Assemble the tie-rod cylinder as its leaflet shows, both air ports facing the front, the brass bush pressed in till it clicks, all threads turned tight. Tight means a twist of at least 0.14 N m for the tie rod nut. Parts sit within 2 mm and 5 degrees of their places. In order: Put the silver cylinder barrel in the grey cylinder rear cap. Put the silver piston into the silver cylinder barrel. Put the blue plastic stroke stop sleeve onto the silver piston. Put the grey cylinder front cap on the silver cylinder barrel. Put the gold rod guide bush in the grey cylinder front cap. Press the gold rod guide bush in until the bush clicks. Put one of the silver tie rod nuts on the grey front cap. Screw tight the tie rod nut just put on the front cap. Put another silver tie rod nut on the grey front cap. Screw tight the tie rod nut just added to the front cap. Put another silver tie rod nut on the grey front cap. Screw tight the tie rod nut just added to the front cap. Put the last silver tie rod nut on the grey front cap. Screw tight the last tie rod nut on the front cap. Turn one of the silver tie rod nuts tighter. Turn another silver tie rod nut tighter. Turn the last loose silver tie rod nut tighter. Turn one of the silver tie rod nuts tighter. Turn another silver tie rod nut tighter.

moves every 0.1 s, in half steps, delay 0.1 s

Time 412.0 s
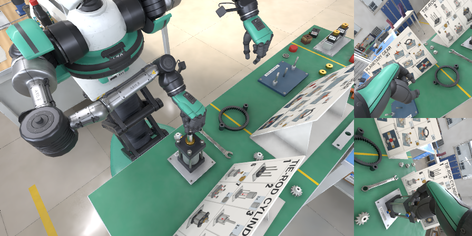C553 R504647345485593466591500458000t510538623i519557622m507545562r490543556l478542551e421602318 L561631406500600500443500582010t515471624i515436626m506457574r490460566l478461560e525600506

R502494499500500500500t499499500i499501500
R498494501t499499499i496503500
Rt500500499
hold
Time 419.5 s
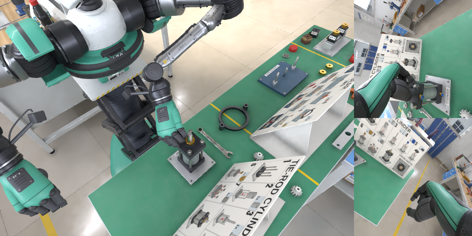C553 R421631289500600500571500429010t515529624i515564625m506544574r490540566l479539560e327594343 L493648335538592498506500600000t516463624i516443625m506456571r490460563l479461557e535582418

L500502500500508500500m500500497r500500497
R502500499502500499500 L499504498501516502500t507453468m500500497l501499498e508496514
Re500500500 L500504497501528502500i512549463m500500497r500500497l501499498
L499504498500540500500
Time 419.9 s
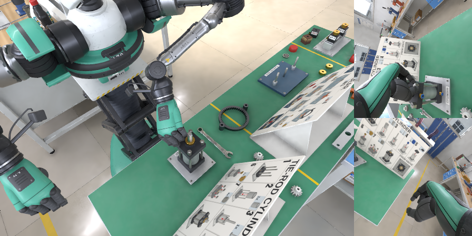C553 R421631289500600500571500429010t515529624i515564625m506544574r490540566l479539560e327594342 L493648336537593493517500599000t517462623i516442625m506456568r490460560l479460555e537581422

R498500497 L499504498502546499500m500500497r500499497l500500498
L499504498502546499500
L499504498501540502500t503455470m500500497l500500498
L496504498501532502500
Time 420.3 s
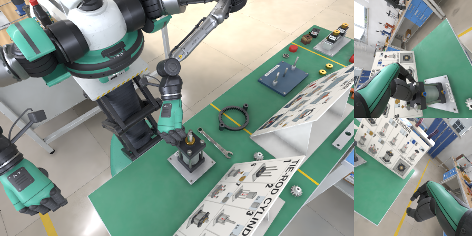C553 R421631289500600500571500429010t515529624i515564625m506544574r490540566l479539560e327594343 L494648336533593482548500587000t521459622i515439626m507456565r490459557l479460552e540582429

L495504496500520500500t500458472i513552461m500499498r499499499l500499499
hold
hold
L494504495t498467482i509544474r500499499
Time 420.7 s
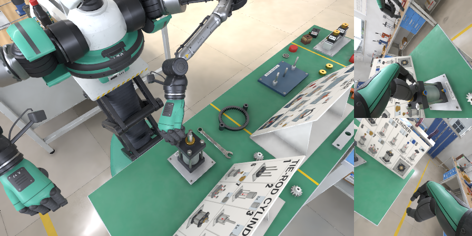C553 R421631289500600500571500429010t515529624i515564625m506544574r490540566l479539560e327594343 L494648336533592480553499585000t522459622i515439626m507455563r490458557l478459551e541582430

L494502495t498488495i503517494r501500500
L495500496500500503500t500501500i500499500
L496498498i500498500r500501500
Lt500500499i500497500
